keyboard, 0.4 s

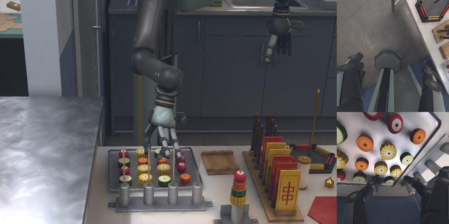R -28 766 1413, -20 91 -36, 58 -19 -79, 48, tips 0 -34 145, 23 101 130, 0 32 147, -23 102 129. L 415 575 1839, 0 100 0, -57 0 -82, 126, tips 0 76 145, 23 -74 147, 0 -74 147, -23 -74 147. Base. Camera 855, 1 41 91, 100 -2 0

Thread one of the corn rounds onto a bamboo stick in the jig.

R> d17 f4 w11 i12 q14
